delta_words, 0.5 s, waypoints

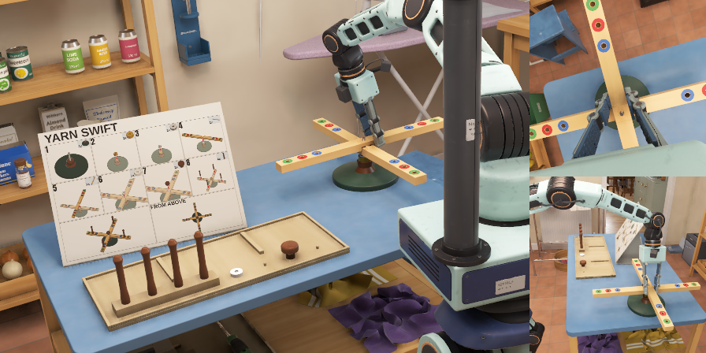R 205 750 1893, 25 96 11, 42 0 -91, 31. Camera 1677, -4 40 91, 100 9 0

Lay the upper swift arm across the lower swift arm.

R left 1 down 4 tipaway 0 close 31
